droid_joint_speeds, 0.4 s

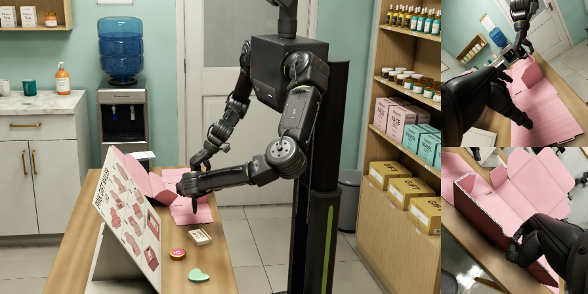R joints -3 40 -53 126 -12 -75 66, 317 -127 44, -3 0 -100, 100 -3 -3, 0, tips 15 26 90, 17 38 86, 6 38 53, -9 36 47, -18 35 43. L joints 34 41 -66 83 117 -51 -84, 406 82 62, -11 -38 -92, 0 93 -38, 60, tips 12 11 103, 13 -88 104, 5 -37 63, -8 -34 55, -18 -33 50. Torso joints 888. Base. Camera 801 1561 768, -30 -90 -32, -95 31 1

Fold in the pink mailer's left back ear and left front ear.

[0.00, 0.00, 0.00, 0.00, 0.00, 0.00, 0.00, 1.00, 0.000, 0.000, 0.000, 0.000, 0.000, 0.000, 0.000, 0.000, 0.000, 0.000, 0.000, 0.000, 0.000, 0.000, 0.000, 0.08, -0.14, 0.07, -0.30, 0.13, -0.29, -0.11, 0.24, 0.000, 0.000, 0.000, 0.000, 0.000, 0.000, 0.000, 0.000, 0.000, 0.000, 0.000, 0.000, 0.000, 0.000, 0.000, 0.000, 0.000, 0.000, 0.000]
